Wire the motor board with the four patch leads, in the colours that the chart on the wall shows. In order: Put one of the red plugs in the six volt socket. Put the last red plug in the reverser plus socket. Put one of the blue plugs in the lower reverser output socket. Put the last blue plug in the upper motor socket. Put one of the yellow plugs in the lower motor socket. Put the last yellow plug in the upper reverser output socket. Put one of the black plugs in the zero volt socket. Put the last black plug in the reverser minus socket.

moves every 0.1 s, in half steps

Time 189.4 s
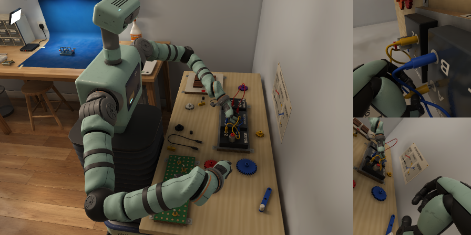C540 R526664365519596523562470573014t514521590i514558591m505537563e438656342 L566708481578561487513504599002t514472591i516453592m506462552e503661572

L493502503t502493497i501507496
L493502505t502492496i501508495
L495502505t502491496i501509495
Lt502490495i501510494
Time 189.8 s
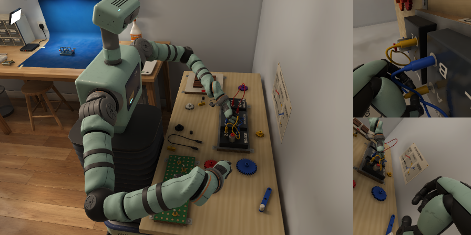C540 R526664365519596523561470573014t514521590i514558591m505537563e438656342 L565708482578561487513505599002t513471590i516453592m506462553e503661573

L499502504t503489495i502511494
Lt503488494i502511493
hold
Lt504485492i503514491m500500501
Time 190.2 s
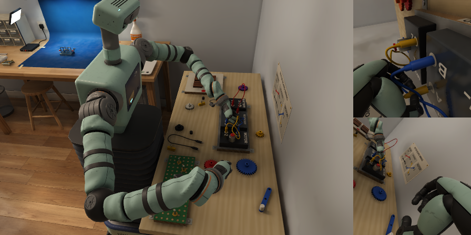C540 R526664365519595523561470573014t514521590i514558591m505537563e438656342 L565708482578561487513505599002t513471590i516453592m506462553e503661573

L499504504t505477485i504522483
L499506506498500500500t507472478i506526475
L498512508492500500500
L498518510483500503500t507472477
